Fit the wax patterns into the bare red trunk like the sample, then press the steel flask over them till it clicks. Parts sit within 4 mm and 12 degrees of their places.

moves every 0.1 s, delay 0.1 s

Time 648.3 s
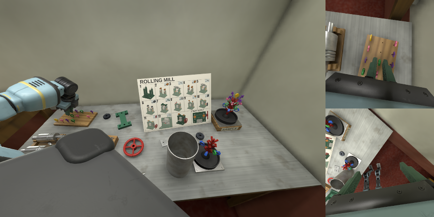C541 R617536279500600500581500441110e619516210 L354617373453588503507501600017e370552297 E536541

L501508501
L500511501
L500511501
L500509500e501502501
L500506500e501504502
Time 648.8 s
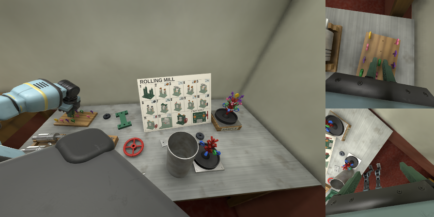C541 R616536279500600500581500441110e619516210 L355622373453588503508501600017e370552298 E536541

L500503500
hold
hold
L500500500500500500483
hold
hold
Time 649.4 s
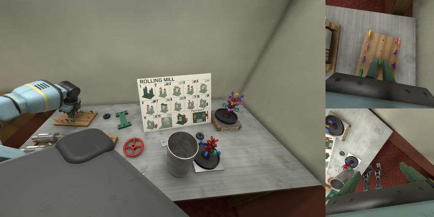C541 R616536279500600500581500441110e619516210 L355622373454589503508501600006e370552298 E536541

hold
hold
hold
L500493500
L500484500
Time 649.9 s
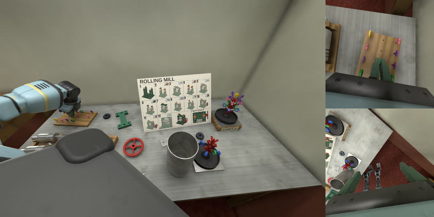C541 R616536279500600500581500441110e619516210 L355621373454588503508501600006e370552298 E536541

L500473499
L501462499
L509452498499502499500
L520447496499504498500e498501496
L538454493499508496500e498502496
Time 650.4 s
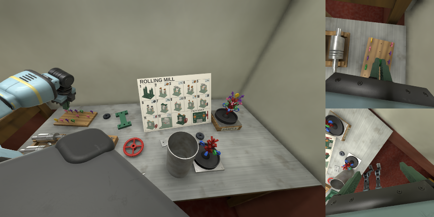C541 R616536279500600500581500441110e619516210 L357603373455589504510501600006e369552295 E536541

L553467490499511495500e499503497
L564481487498513494500
L569490487498514493500
L570495487497515492500
L571496486497515492500
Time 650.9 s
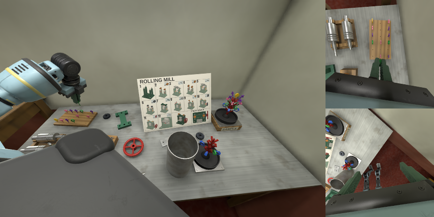C541 R616536279500600500581500441110e619516210 L388590367465593511531501595006e369552295 E536541

L571496485497514492500
L571497485496514493500
L571497486495515493500
L572498485495515493500
L572498484495515493500
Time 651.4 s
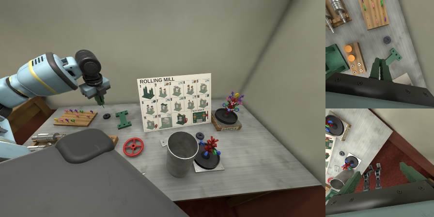C541 R616536279500600500581500441110e619516210 L428587359482598511557501582006e376546308 E536541

L571499484495514493500
Re500501500 L571499484495514493500e532481532
L571500484494515494500e537479532
L571500484494515494500e543480532
L570503483494514495500e546483530
